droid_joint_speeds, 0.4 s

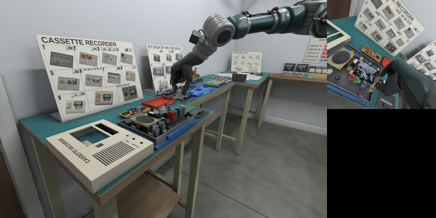R joints 126 61 -124 123 69 -60 65, 511 -184 123, 1 0 -100, 100 6 1, 7, tips 15 32 124, 16 62 125, 6 45 62, -10 43 56, -22 42 51. Torso joints 554. Base. Camera 180 279 253, 62 -70 -34, -74 -67 3

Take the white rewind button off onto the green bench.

[-0.15, 0.22, 0.15, -0.28, 0.14, 0.06, -0.51, 1.00, 0.000, 0.000, 0.000, 0.000, 0.000, 0.000, 0.000, 0.000, 0.000, 0.000, 0.000, 0.000, 0.000, 0.000, 0.000, 0.003, 0.000, 0.000, 0.000]
